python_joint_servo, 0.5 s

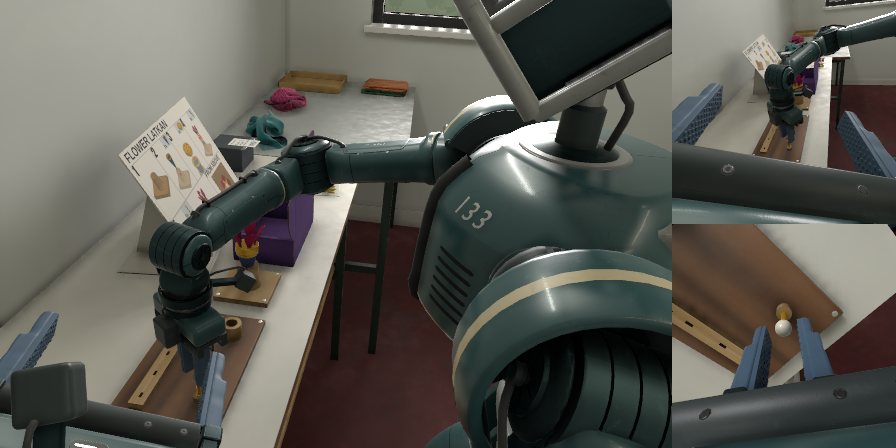R joints 75 19 -88 90 76 -89 18, 454 -38 72, 0 -2 -100, -80 60 -1, 26. L joints 16 39 25 119 -58 84 -55, 372 237 363, 23 -97 -7, -92 -19 -33, 110. Torso joints 396. Base. Camera 198 504 632, 10 -87 -47, -99 -14 5
right.servo_j([1.317, 0.331, -1.529, 1.577, 1.324, -1.554, 0.318])
right.gripper.move(0.026)
left.servo_j([0.272, 0.677, 0.429, 2.071, -1.014, 1.473, -0.967])
left.gripper.move(0.110)
torso.move(0.396)
base.move(0.000, 0.000, 0.000)

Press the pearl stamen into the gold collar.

right.servo_j([1.300, 0.329, -1.538, 1.568, 1.308, -1.538, 0.313])
